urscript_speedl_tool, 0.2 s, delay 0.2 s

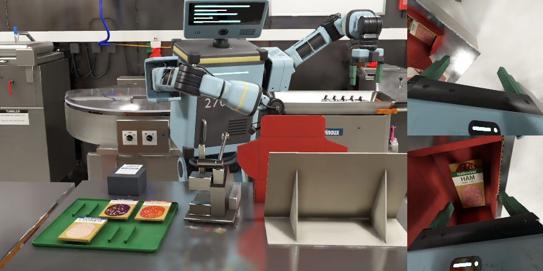R 276 521 1664, 18 98 1, -2 0 100, 105. L 615 250 1816, 0 100 0, 93 0 38, 110. Base. Camera 1493, 0 24 97, 100 1 0

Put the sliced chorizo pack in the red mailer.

speedl(in_tool([0.213, 0.103, -0.052, -0.07, 0.02, -0.55]), a=5) # right
rq_move(11) # right
speedl(in_tool([0.000, 0.000, 0.000, 0.00, 0.00, 0.00]), a=5) # left
rq_move(0) # left
set_base([0.000, 0.000, 0.00])
